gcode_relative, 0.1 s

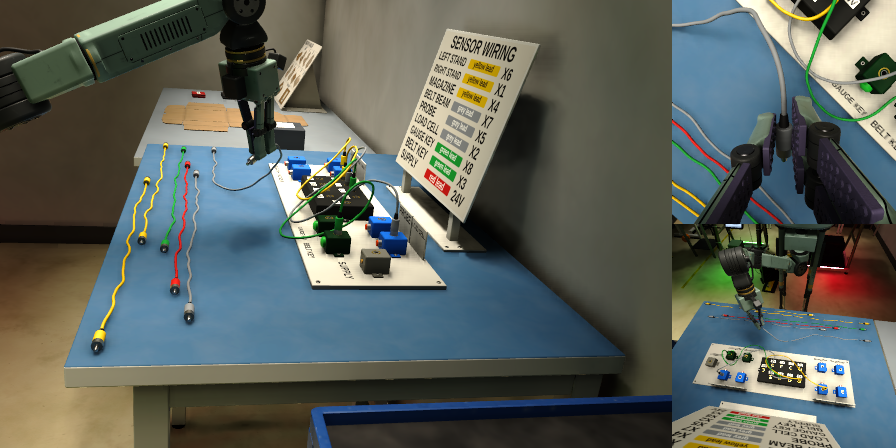R 818 -137 150, 20 19 -96, 69 -72 0, 11. Base. Camera 715 -1257 397, 21 92 -32, 98 -19 9

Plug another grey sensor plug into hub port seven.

G91 G1 X9.8 Y13.8 Z8.0 A2.3 B-2.8 C-4.4 S0.0
